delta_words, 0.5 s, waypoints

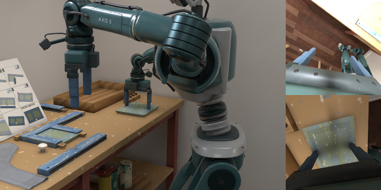R -18 553 1882, 0 100 1, 90 0 -44, 104. L -153 280 1025, 0 100 0, 12 0 99, 110. Base. Camera 583, 0 26 97, 100 -1 0

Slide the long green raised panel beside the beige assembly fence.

R left 53 down 4 near 67 tipaway 0 close 1 L left 1 away 1 tipaway 0 B500500500
